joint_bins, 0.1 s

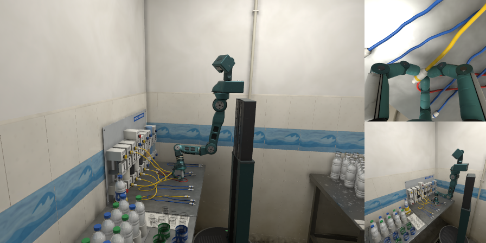R joints 13 3 89 35 -108 62, 379 -10 41, 7 -2 -100, 33 -94 4, 12, tips 0 -19 136, 11 6 134, -10 6 135. Torso joints 827. Base. Camera 465 1672 849, -6 -98 -20, -100 6 1

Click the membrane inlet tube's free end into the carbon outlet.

129 120 144 122 123 107 0 128 128 128 127 127 127 129 128 127 128 128 128 128
